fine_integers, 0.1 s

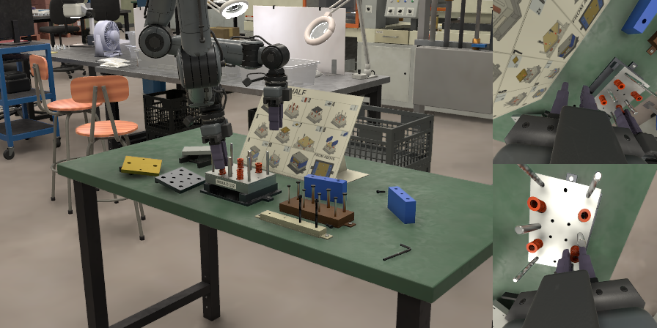R 125 79 92, 14 -7 -99, -43 -90 0, 18. L 301 199 170, 0 0 -100, -43 -90 0, 26. Base. Camera 38 -1698 622, 9 95 -29, 100 -9 -2
12489,7907,9178,30204,-6807,2394,1814,30073,19946,17047,30635,-6915,-9,2555,0,0,0

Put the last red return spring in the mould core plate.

12195,8128,8965,30244,-6816,2247,1006,30066,19955,17037,30637,-6910,-31,2555,-6,8,1
